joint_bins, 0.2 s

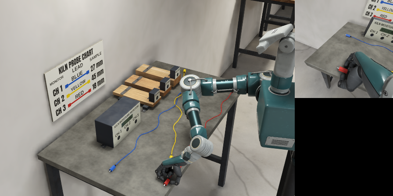R joints 83 2 -107 106 -145 84 -38, 454 200 840, 12 40 -91, 95 -32 -1, 15, tips 17 26 106, 17 68 108, 6 44 74, -10 40 66, -21 39 59. Torso joints 645. Base. Camera 323 1282 1957, 16 -83 -54, -98 -19 -1

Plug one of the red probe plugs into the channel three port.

126 127 126 126 126 127 129 42 128 128 128 128 128 128 128 128 128 128 128 128 128 128 128 128 128 128 128
